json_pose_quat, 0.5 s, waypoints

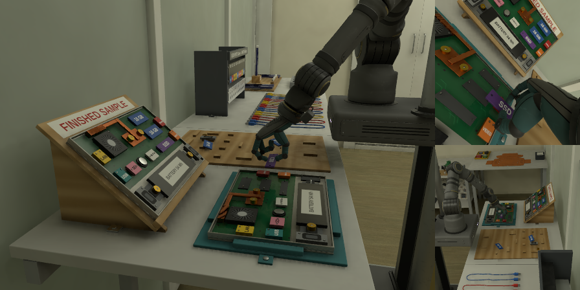R 323 319 819, -11 -3 -99, 99 -5 -11, 10, tips 15 23 91, 15 53 92, 5 38 53. Base. Camera 254 1166 1124, 22 -93 -30, -97 -23 -1
{"arm": {"position": [0.323, 0.319, 0.819], "rotation": [0.030, -0.723, -0.688, 0.051], "gripper": 0.010, "thumb": [0.015, 0.023, 0.091], "index": [0.015, 0.053, 0.092], "middle": [0.005, 0.038, 0.053]}, "base": [0.000, 0.000, 0.000]}

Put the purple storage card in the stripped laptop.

{"arm": {"position": [0.287, 0.379, 0.796], "rotation": [0.027, -0.700, -0.713, -0.013], "gripper": 0.000, "thumb": [0.016, 0.033, 0.087], "index": [0.017, 0.043, 0.087]}}
